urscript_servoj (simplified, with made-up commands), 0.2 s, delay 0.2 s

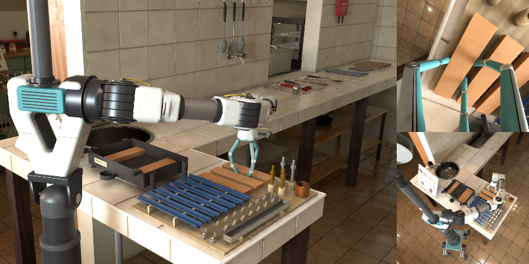R joints 73 60 -80 57 -95 81 26, 591 -512 24, 1 0 -100, -87 50 -1, 58, tips 0 -43 199, 25 20 198, -25 20 198. Torso joints 465. Base. Camera -1115 -669 743, 93 20 -31, 21 -98 2
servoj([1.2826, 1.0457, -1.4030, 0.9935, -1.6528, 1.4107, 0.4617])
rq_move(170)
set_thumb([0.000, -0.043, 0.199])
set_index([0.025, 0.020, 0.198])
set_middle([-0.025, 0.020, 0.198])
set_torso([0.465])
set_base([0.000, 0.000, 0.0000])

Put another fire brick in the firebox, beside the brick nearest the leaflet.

servoj([1.2869, 1.0478, -1.4022, 0.9960, -1.6522, 1.4175, 0.4536])
rq_move(194)
set_thumb([0.000, -0.018, 0.195])
set_index([0.021, -0.002, 0.195])
set_middle([-0.020, -0.002, 0.195])
set_base([0.000, 0.000, -0.0001])
